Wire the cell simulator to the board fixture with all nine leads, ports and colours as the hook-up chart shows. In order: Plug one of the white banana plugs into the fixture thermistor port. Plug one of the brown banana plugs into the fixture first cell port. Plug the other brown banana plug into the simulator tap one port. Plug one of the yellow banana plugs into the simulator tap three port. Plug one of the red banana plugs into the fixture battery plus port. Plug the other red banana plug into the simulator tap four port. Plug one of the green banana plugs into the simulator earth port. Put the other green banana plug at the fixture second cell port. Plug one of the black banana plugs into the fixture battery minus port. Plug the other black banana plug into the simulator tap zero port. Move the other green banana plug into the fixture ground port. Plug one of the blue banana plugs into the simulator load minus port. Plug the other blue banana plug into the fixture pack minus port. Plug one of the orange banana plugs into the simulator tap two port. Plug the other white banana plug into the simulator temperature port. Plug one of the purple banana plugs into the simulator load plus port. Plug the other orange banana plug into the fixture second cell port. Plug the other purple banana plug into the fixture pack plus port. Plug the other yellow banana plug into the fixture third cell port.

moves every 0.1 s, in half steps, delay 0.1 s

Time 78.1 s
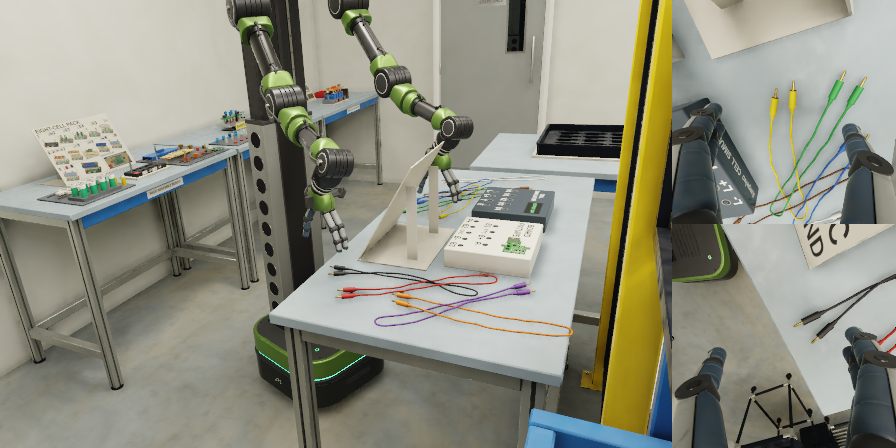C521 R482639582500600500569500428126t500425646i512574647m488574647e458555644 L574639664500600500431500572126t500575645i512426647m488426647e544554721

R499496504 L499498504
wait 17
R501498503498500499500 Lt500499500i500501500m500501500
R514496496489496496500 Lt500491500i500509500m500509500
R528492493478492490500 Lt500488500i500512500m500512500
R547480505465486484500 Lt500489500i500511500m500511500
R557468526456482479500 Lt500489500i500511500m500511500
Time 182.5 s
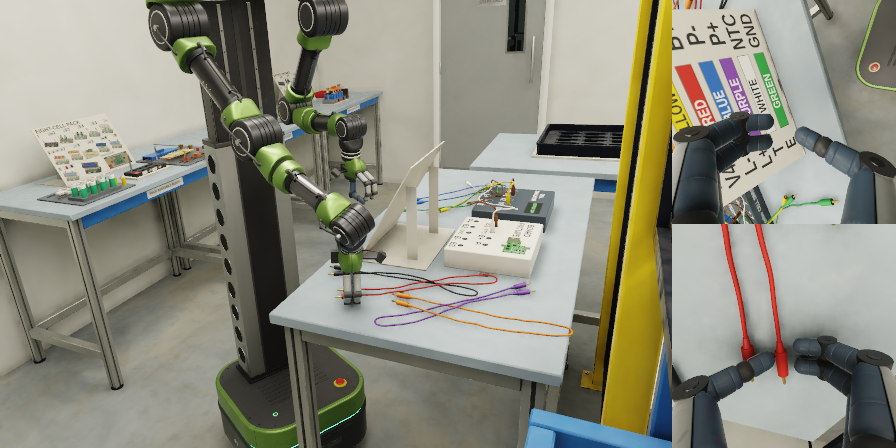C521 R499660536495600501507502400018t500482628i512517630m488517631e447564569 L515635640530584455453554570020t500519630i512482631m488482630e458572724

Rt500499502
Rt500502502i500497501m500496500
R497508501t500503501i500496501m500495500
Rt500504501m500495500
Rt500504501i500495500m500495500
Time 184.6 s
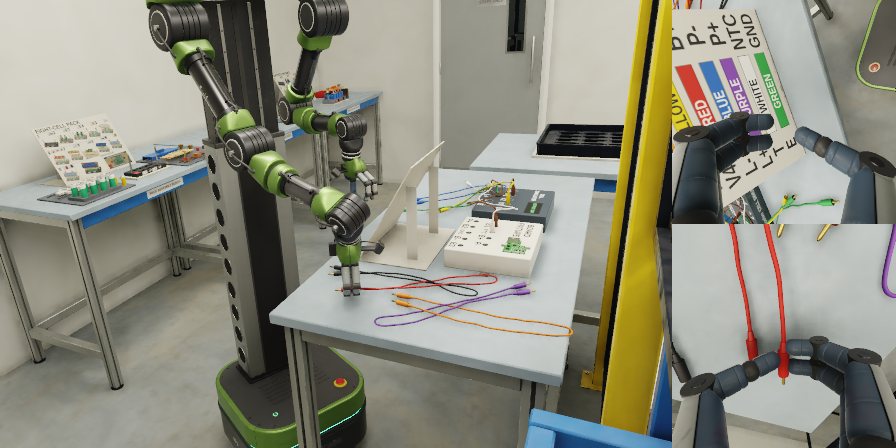C521 R499655535499600498507498400005t500488627i512510630m488510630e441572575 L515635639530584455453554570020t500519630i512482631m488482630e458572724

R550430471498500489500
R570414461498500482500
R586404453494500473500
R591398449493500464500
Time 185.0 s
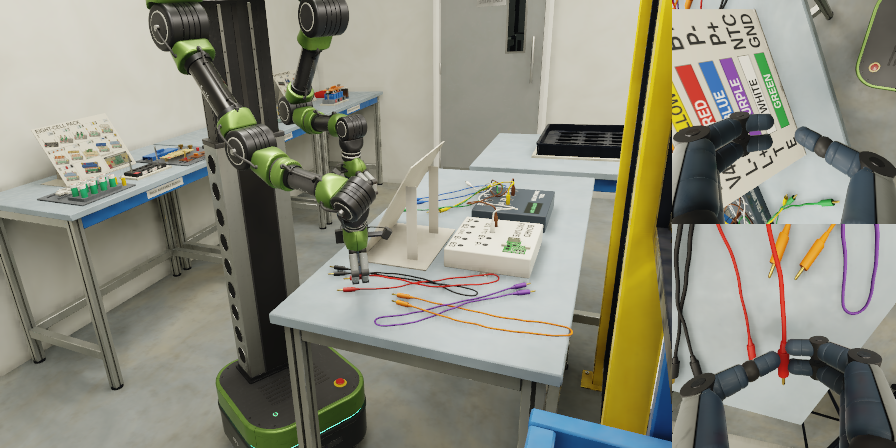C521 R507644531505600497507496400005t500488627i512510630m488510630e443570573 L515635639530584455453554570020t500519630i512482631m488482630e458572724

R595398446493500459500
R597398444493500458500
R597400444491500457500
R599402445491500457500
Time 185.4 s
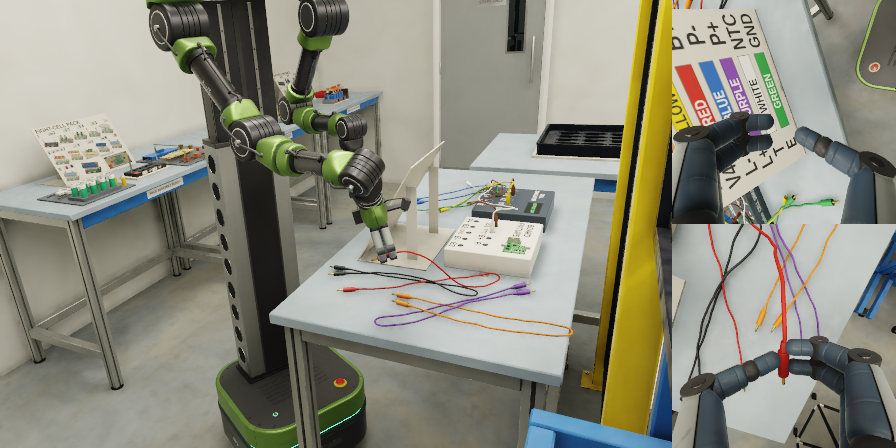C521 R524627522527596493505491401005t500488627i512510630m488510630e447563567 L515635639530584455453554570020t500519630i512482631m488482630e458572724

R596404446492500461500
R591410449494500466500
R576422456496500475500
R560438466496500482500
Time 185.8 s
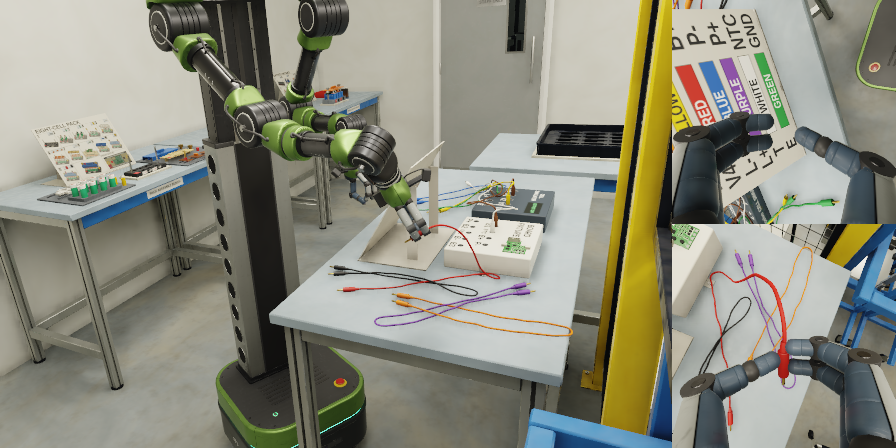C521 R542610512548587489502486401005t500488627i512510630m488510630e453553561 L515635639530584455453554570020t500519630i512482631m488482630e458572724

R537460479
hold
hold
hold
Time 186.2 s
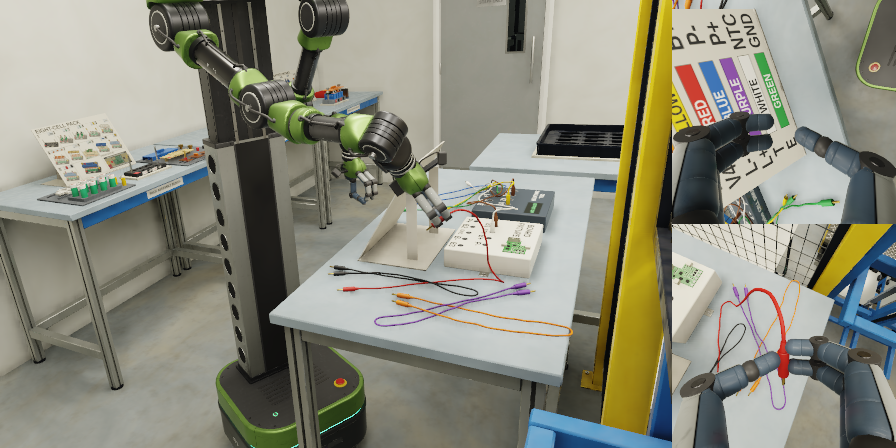C521 R550602507555583487501484401005t500488627i512510630m488510630e458542556 L515635639530584455453554570020t500519630i512482631m488482630e458572724

hold
B500499503
B500497510
B501493522
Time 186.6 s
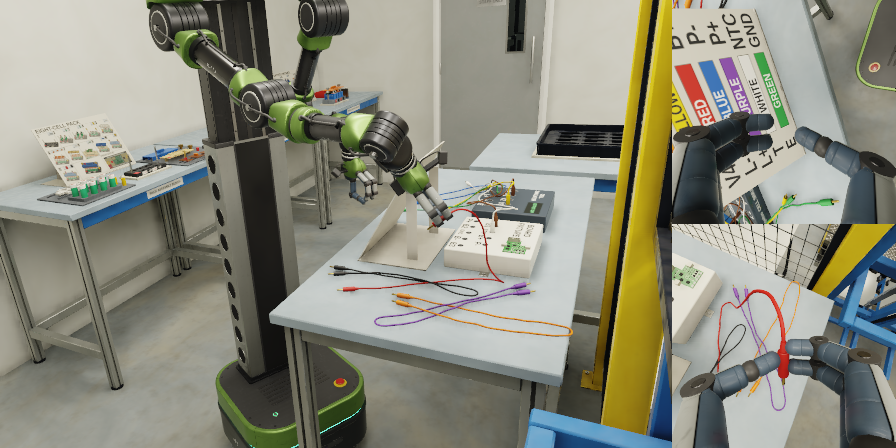C521 R551602508555583488502484401005t500488627i512510630m488510630e458542556 L515635640531584455452554569020t500519630i512482631m488482630e457572724

B502490534
B503486545
B503483554
B504481563
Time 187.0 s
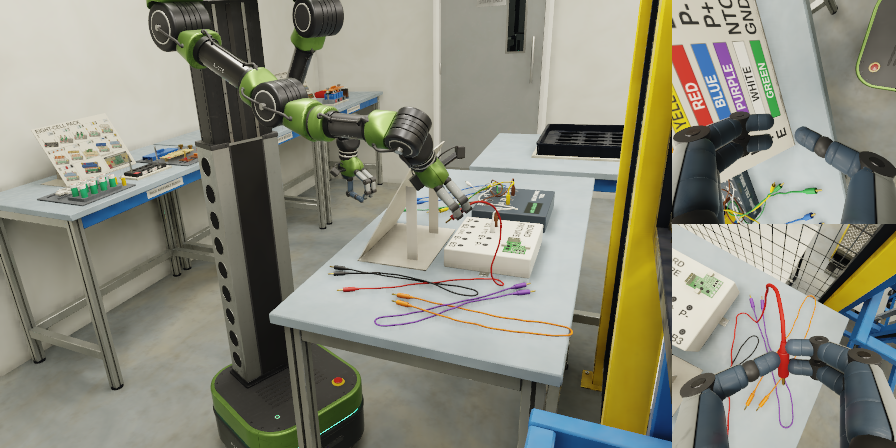C521 R564602518556583494513484402005t500488627i512510630m488510630e465542556 L514635645535584459445554564020t500519630i512482631m488482630e449572723

B504479570
Rt500506497i500495497 B505477576
B505476579
B505476581
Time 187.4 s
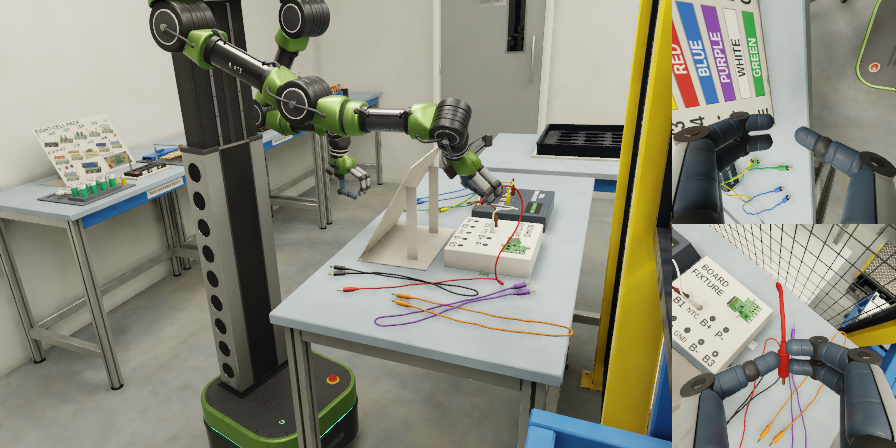C521 R584602541556583505533484407005t500488627i512510629m488510630e479542558 L509635656543584467433554551020t500519630i512482631m488482630e430572718

B505476581
B505477579
B505478574
B504479569
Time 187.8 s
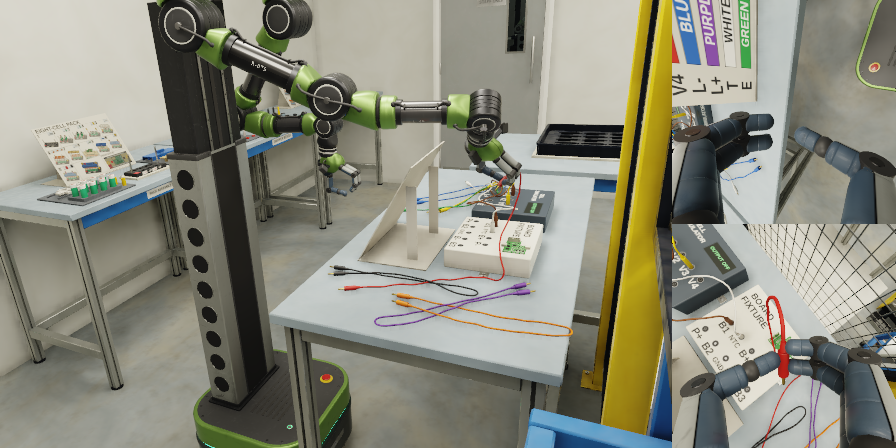C521 R601602572553583518553484417005t500488627i512510629m488510630e496542564 L501635666550584478423554534020t500519630i512482631m488482630e410572708

R497498501501500498500 B504481562
B503484553
B502487543
B501491532
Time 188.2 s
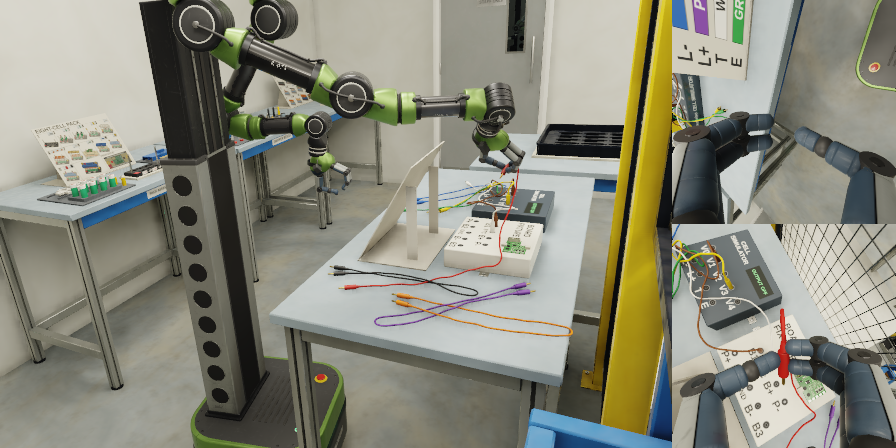C521 R609602597550582527567484427005t500488627i512510629m488510630e507543571 L494635671553584487418554520020t500519630i512482631m488482630e397572697

B501494520
B501497508
hold
hold
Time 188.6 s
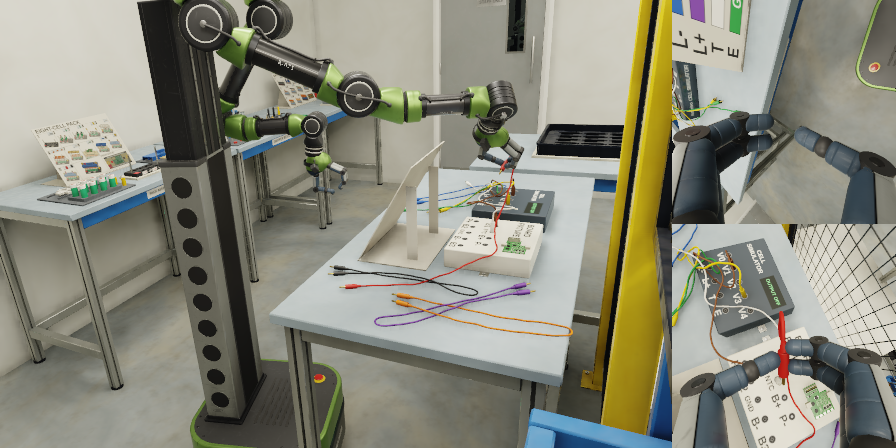C521 R611602604548582530570484431005t500488627i512510629m488510630e510543574 L492635673553584490418554516020t500519630i512482631m488482630e392572693

hold
hold
hold
R496508499e502506501 L498508499e503512499
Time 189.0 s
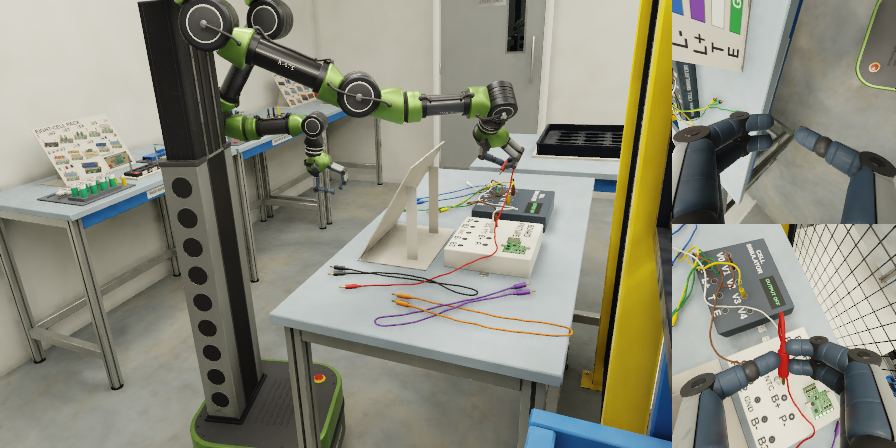C521 R611602604548582530570484431005t500488627i512510629m488510630e510543574 L492635673553584489418554516020t500519630i512482631m488482630e392572693

R496524499e502522501 L498526499e503528499
R498544499e503536499 L498546499e503544499
R498558499e504544499 L498558499e502552501
R498560499e504546499 L498560499e502554501
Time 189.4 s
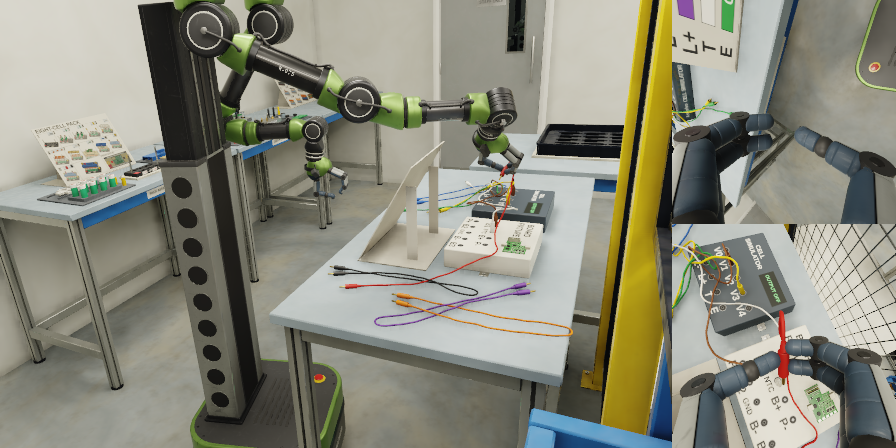C521 R611607604548582530570484431005t500488627i512510629m488510630e510546574 L492640673553584489417554516020t500519630i512482631m488482630e393576693

R496556501e502548501 L498556499e502554501
R496546501e500550500 L498548499e503552499
R496532501e500550500 L498534499e501548498
hold
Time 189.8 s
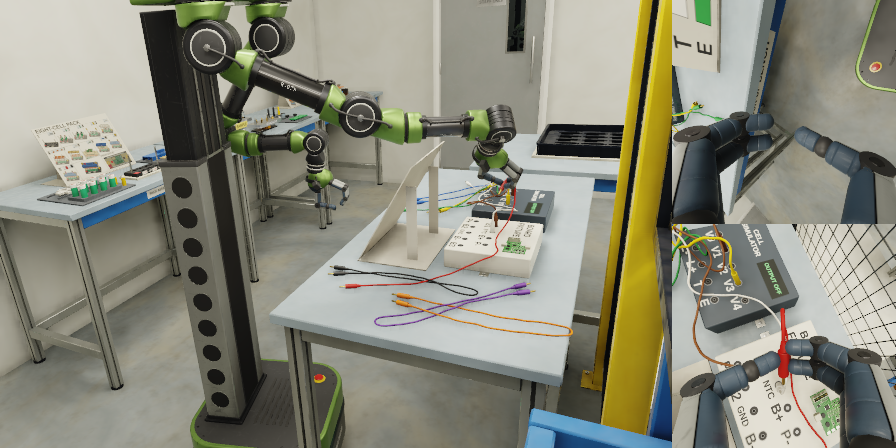C521 R611617604548582530570484431005t500488627i512510629m488510630e510555574 L492650673553584489418554516020t500519630i512482631m488482630e393585693

hold
hold
hold
hold
hold
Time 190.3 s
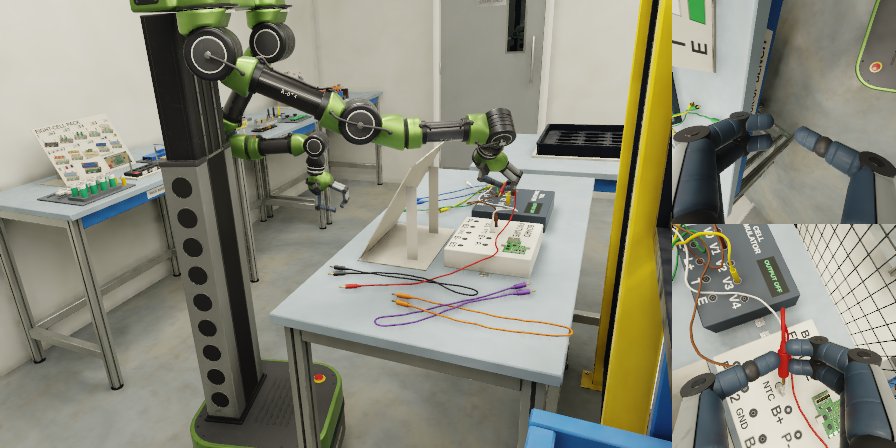C521 R611618604548582530570484431005t500488627i512510629m488510630e510559574 L492651673553584489418554516020t500519630i512482631m488482630e392588693

R496480494506500496500
R491458490513500492500
R481432476525500481500
R469418462535500472500
R454424444545504460500
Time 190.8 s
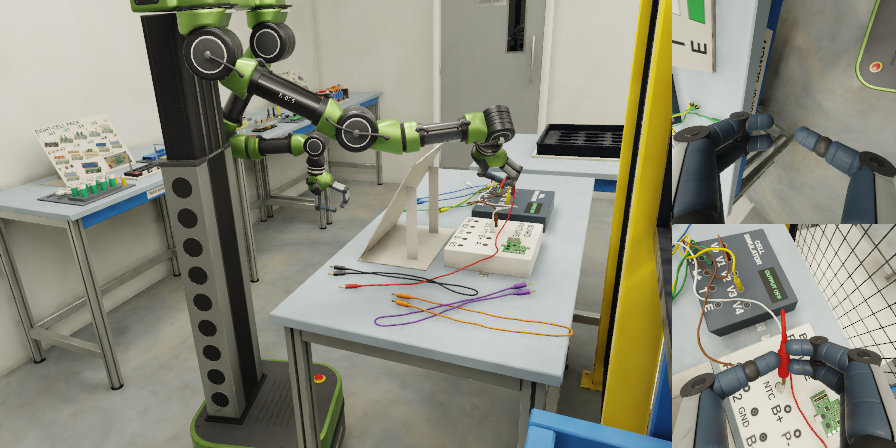C521 R610612603552578535569485430005t500488627i512510629m488510630e507565572 L493651673553584489418554516020t500519630i512482631m488482630e393589693

R443446432549508455500
R439496431548516451500
R445542437547522448500
R458586456543528449500
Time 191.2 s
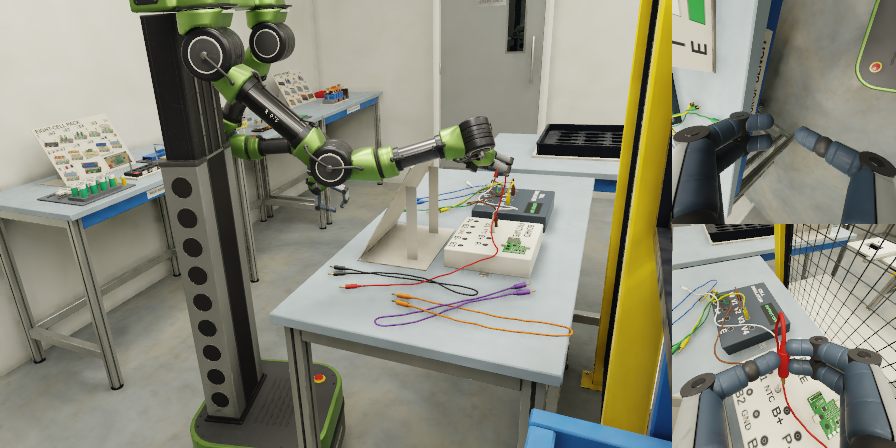C521 R602602593570552550563489423005t500488627i512510629m488510630e490584564 L492651673553584489418554516020t500519630i512482631m488482630e393589693

R470608471538534450500
R480616485529534457500
R488610492522532467500
R493592496513524479500
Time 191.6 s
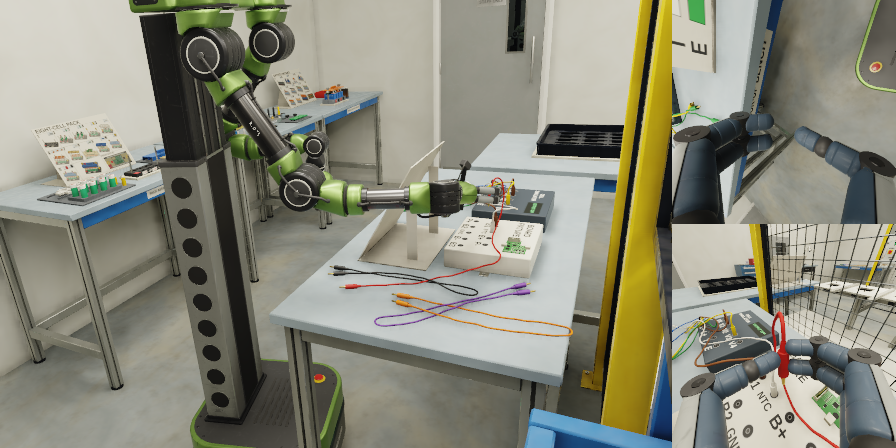C521 R597618587588517544546492411005t500488627i512510629m488510630e472596564 L492651673553584489418554516020t500519630i512482631m488482630e393589693

R494572498506514487500
R496542499
R496518501501502498500
hold
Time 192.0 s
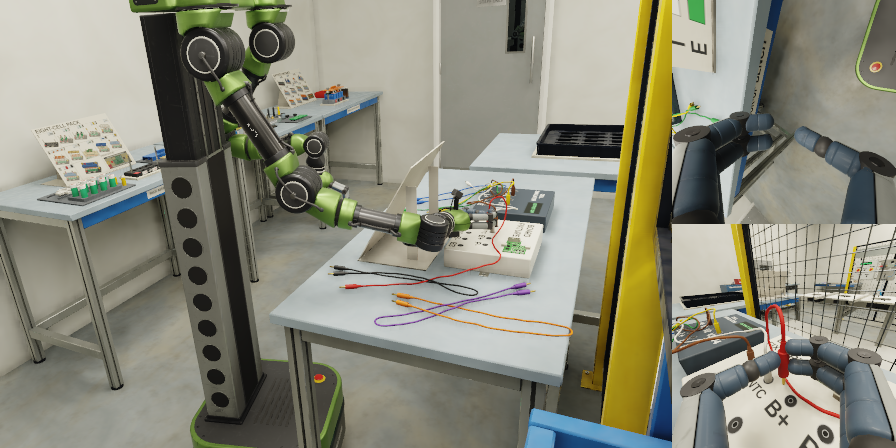C521 R596631586594506535535494407005t500488627i512510629m488510630e471597565 L492651673553584489418554516020t500519630i512482631m488482630e393589693

hold
hold
hold
hold
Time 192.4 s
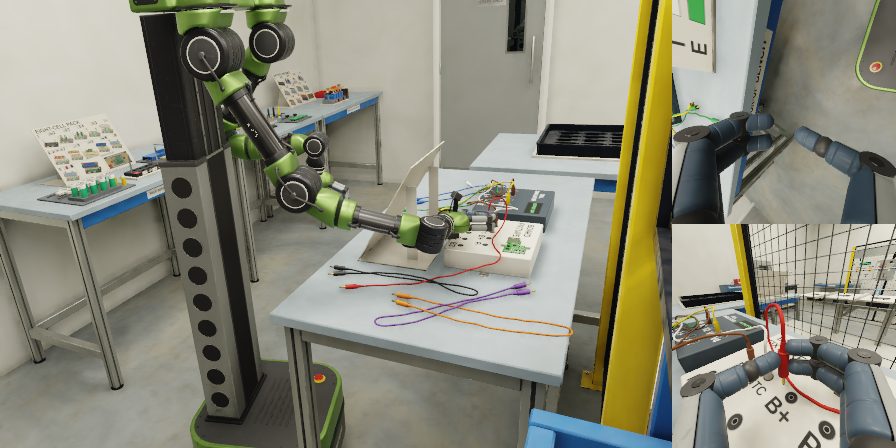C521 R596632586594506535535494407005t500488627i512510629m488510631e471597565 L492651673553584489418554516020t500519630i512482631m488482630e393589693

R500498500
R502498501
hold
hold
hold
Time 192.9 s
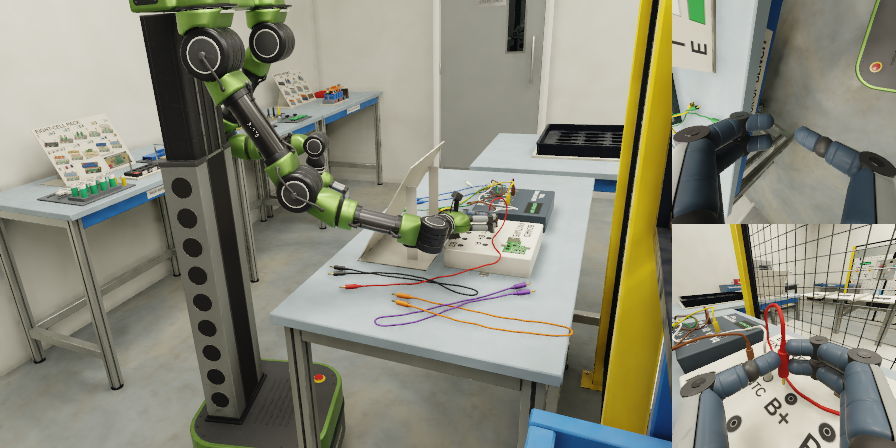C521 R597632586594506535535494407005t500488627i512510629m488510631e471597565 L492651673553584489418554516020t500519630i512482631m488482630e393589693

R496508494497502497500
R496516488496502494500
R496522488
R498518493497500497500
R499516497
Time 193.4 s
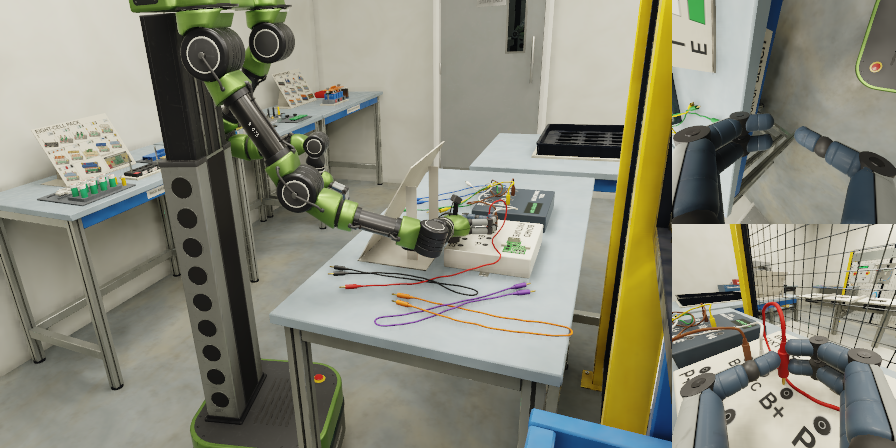C521 R596634584594504534534492406005t500488627i512510629m488510631e472596564 L492651673553584489418554516020t500519630i512482631m488482630e393589693

R498514499
R497510501
R497510501
R497510501
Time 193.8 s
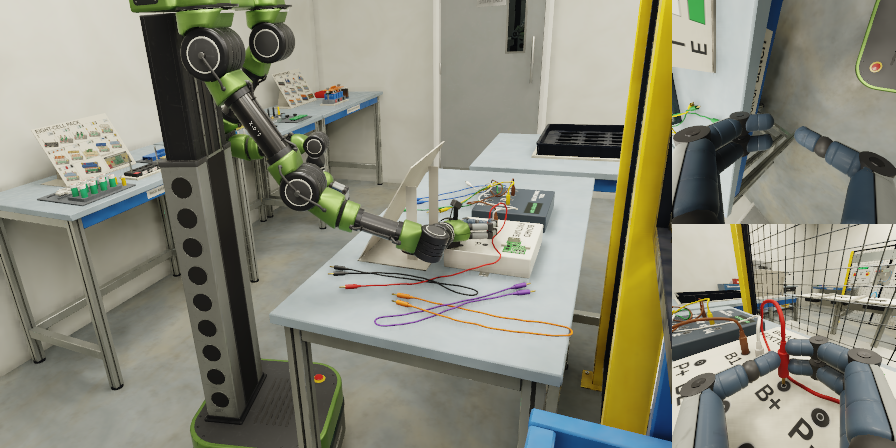C521 R596637584594504534534491406005t500488627i512510629m488510631e473595564 L492651673553584489418554516020t500519630i512482631m488482630e393589693

R498510499
R498506499
R497504501
hold
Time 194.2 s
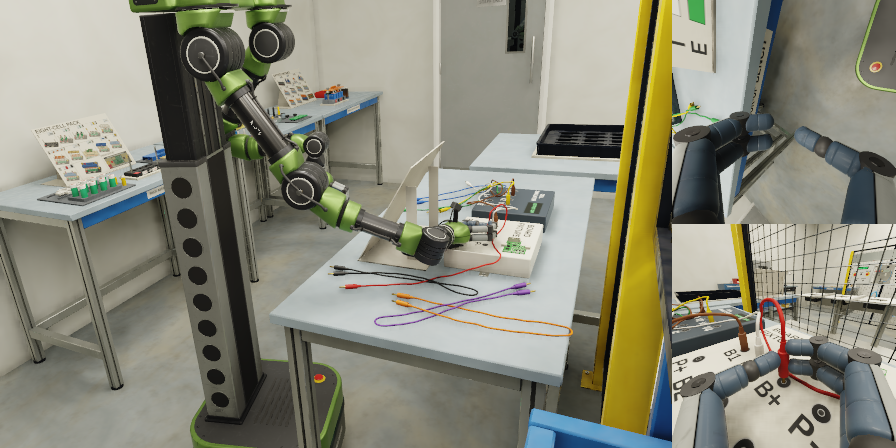C521 R596638584594504534534490406005t500488627i512510629m488510631e475595564 L492651673553584489418554516020t500519630i512482631m488482630e393589693

hold
R497502501498500506500t500510494i500492496m500490494
R497504501496500511500t500513492i500490495m500488493
R497508501496500511500
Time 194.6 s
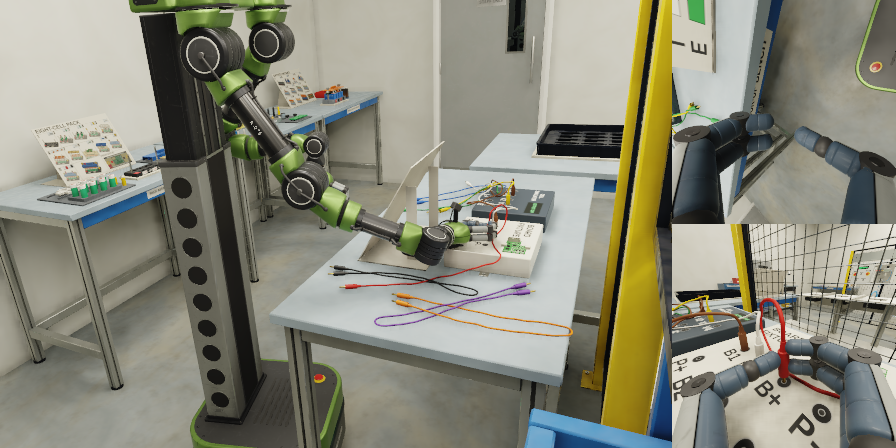C521 R596638584594505534534490407004t500488627i512510629m488510630e475595564 L492651673553584489418554516020t500519630i512482631m488482630e393589693

R496512501i500489494
R496516501t500512492m500488493
R496518499
R496522501
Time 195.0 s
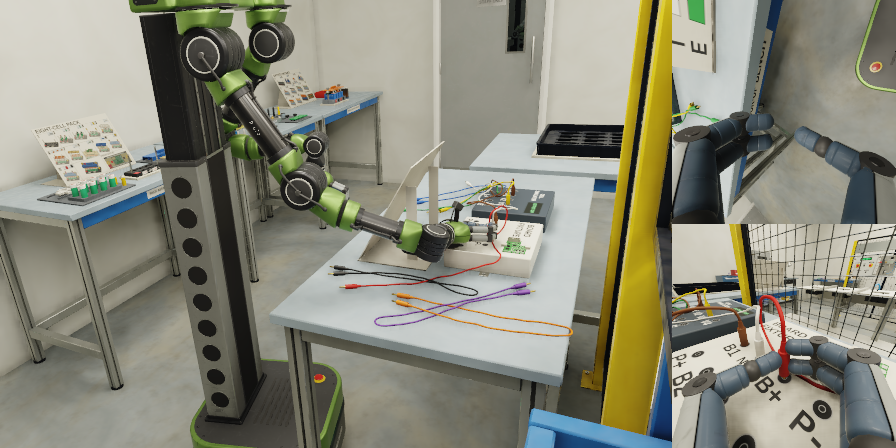C521 R597640584594510534535490407003t500489627i512510630m488510631e474595564 L492651673553584489418554516020t500519630i512482631m488482630e393589693

R496524501
R496524501
L500500500
hold
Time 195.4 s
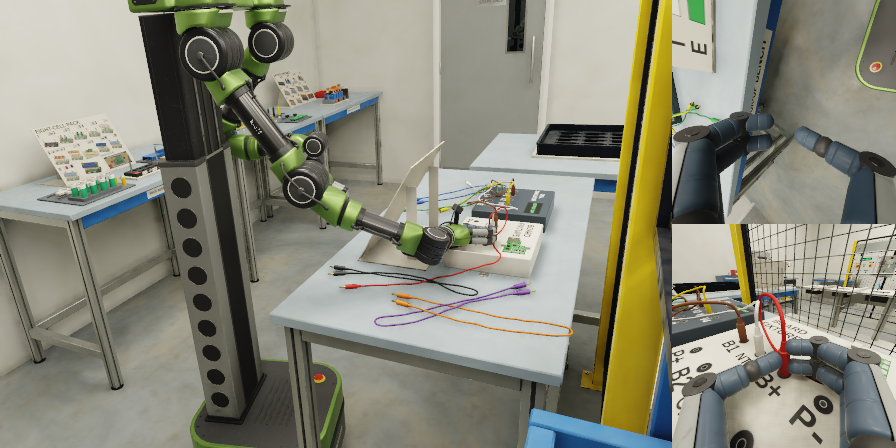C521 R596641584594509534535490407003t500490627i512510629m488510631e476594564 L492651673553584489418554516020t500519630i512482631m488482630e393589693

hold
hold
R497508501
R497502501
R497498501
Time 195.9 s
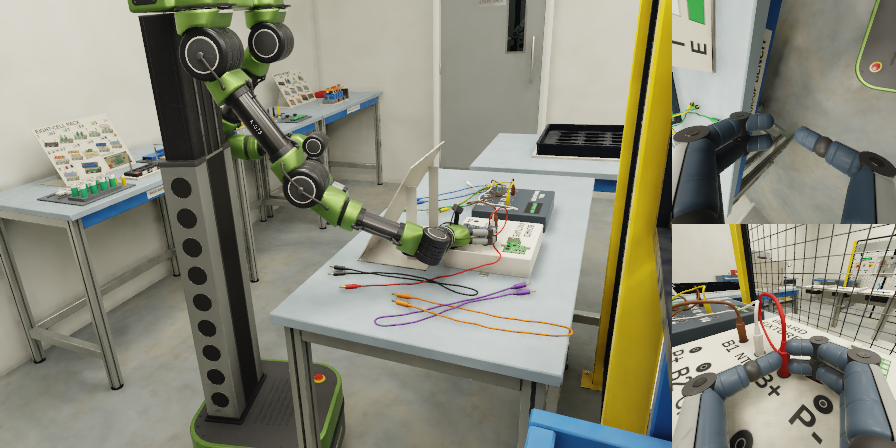C521 R596641584594510534535490407003t500490626i512510629m488510631e476594564 L492651673553584489418554516020t500519630i512482631m488482630e393589693

R497496501
hold
R497496501
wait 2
R497500501 Lt500502500i500498500m500498500
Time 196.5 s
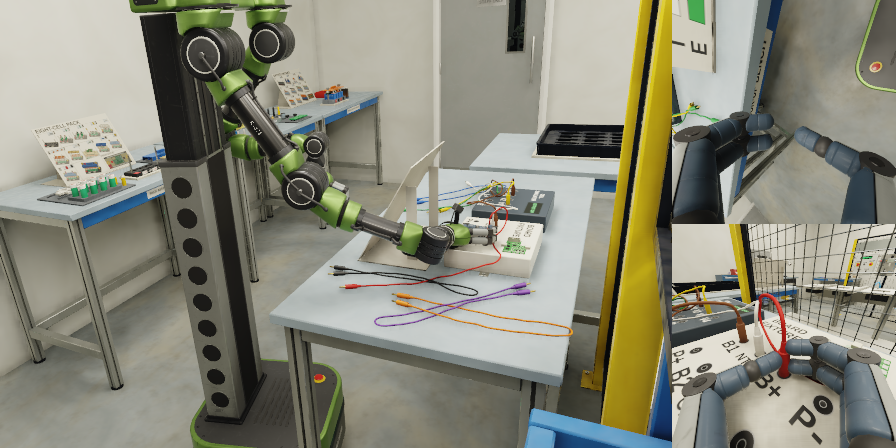C521 R596641584594510534535491407003t500490627i512510629m488510631e475595564 L492651673553584489418554516020t500519630i512482631m488482630e393589693

R497502501t500507496i500494496m500492495
Rt500498500i500502499m500501498
R494500498t500492503i500507501m500507500
R479492493t500491503i500508501m500508500
R460478480498500499500t500492503i500508501m500507500
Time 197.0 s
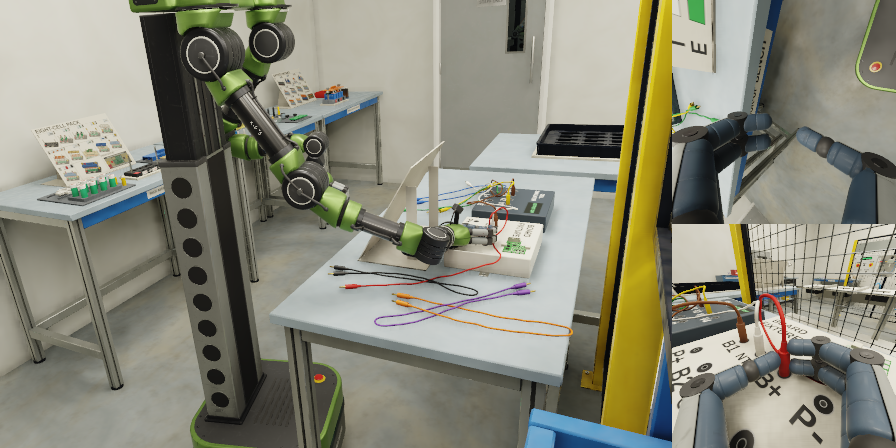C521 R596641584594510534535491407008t500487627i512512629m488512630e475595564 L492651673553584489418554516024t500521630i512480631m488480631e393588693

R452452450492498493500t500497501i500503501m500503500
R452432418483496488500
R460420389473492487500
R460420375466492488500
